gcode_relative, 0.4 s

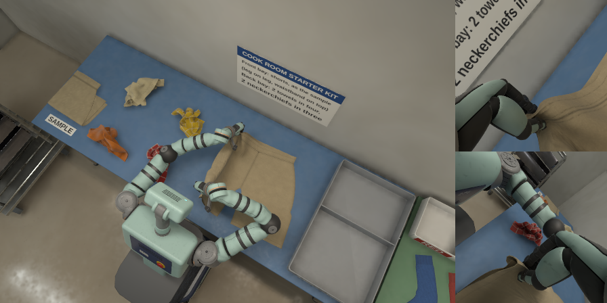R 364 -51 212, 0 0 -100, 9 100 0, 1, tips 11 25 104, 17 37 104, 3 39 105. L 762 -33 97, 20 -4 -98, -96 18 -21, 0, tips 14 -24 104, 18 -36 103, 4 -34 103. Base. Camera 143 -363 1707, 28 19 -94, 51 -86 -2

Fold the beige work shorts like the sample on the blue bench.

T1 G91 G1 X0.2 Y-0.6 Z-0.1 A-0.1 B0.0 C0.0 S0.0
T2 G91 G1 X0.3 Y-0.5 Z0.0 A-0.1 B-0.3 C0.0 S0.0
M100 (base) 2.8 -67.9 0.0
